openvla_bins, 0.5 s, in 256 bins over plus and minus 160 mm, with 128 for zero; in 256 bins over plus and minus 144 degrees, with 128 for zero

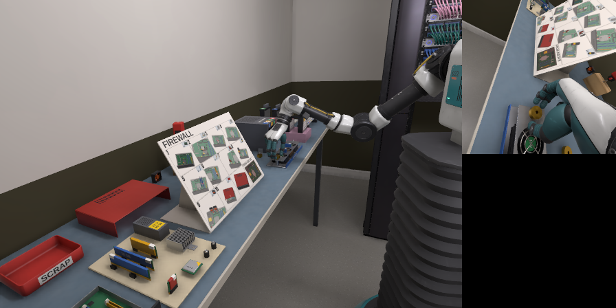R 206 3 1202, 7 94 34, -75 27 -60, 33, tips 15 23 124, 24 71 125, 6 72 125, -10 41 61, -22 40 55. Base. Camera 479, -6 -94 -34

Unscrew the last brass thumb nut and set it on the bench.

128 128 127 131 178 146 89 128 128 128 128 128 128 129 128 128 128 128 129 128 128 129 128 128 128
